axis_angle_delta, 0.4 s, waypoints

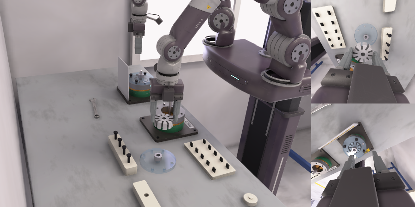R 348 -377 1054, 0 0 -100, -33 -94 0, 56. L 463 144 1015, 0 0 -100, 95 -31 1, 59. Base. Camera 865 914 1527, -38 -79 -47, -91 41 6

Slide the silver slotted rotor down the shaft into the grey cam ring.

right position: -0.1 -0.2 -0.1; rotation: 0.91 -0.41 -0.02 0.2
left position: -0.1 -0.2 0.2; rotation: 0.87 -0.49 0.03 0.4; gripper: 4.9
base: -5.9 -8.9 0.0
